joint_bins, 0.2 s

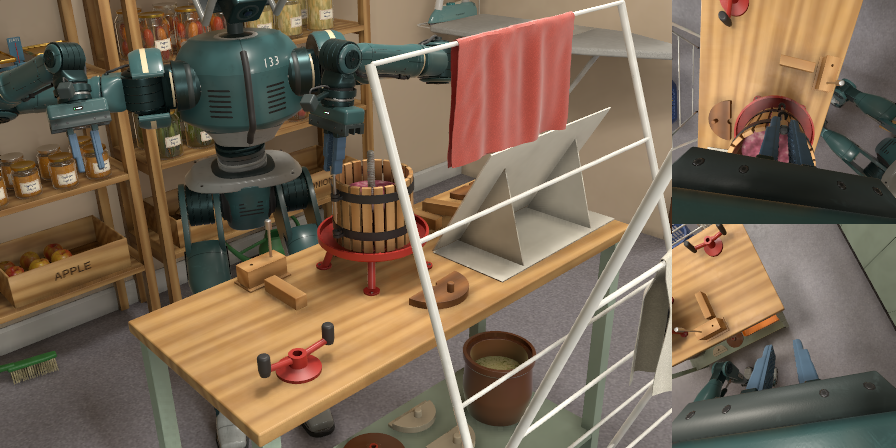R joints 90 94 -59 133 -81 91 31, 342 -348 282, 40 7 -91, 18 -98 0, 26. L joints 100 34 -82 96 -79 94 -3, 471 102 257, 5 -13 -99, -92 -40 0, 13. Torso joints 319. Base. Camera 1794 -238 768, -88 23 -42, 27 96 -5

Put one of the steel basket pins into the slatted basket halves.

128 128 128 128 128 128 128 61 121 130 125 132 122 122 129 0 128 128 128 128
